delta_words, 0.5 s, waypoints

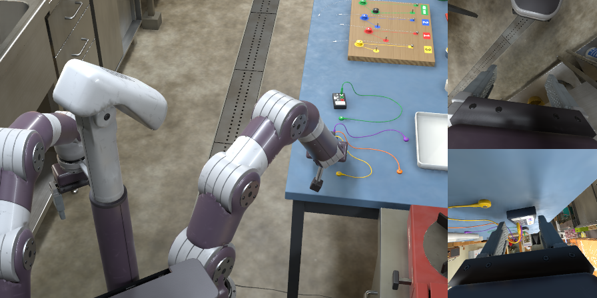R 243 1184 1392, 15 63 76, -98 0 19, 60. L -341 1136 1157, 0 100 0, -89 0 -46, 94. Camera 1216, -1 65 76, 100 2 0

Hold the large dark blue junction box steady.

R down 14 away 2 tipaway 0 L right 0 tipaway 0
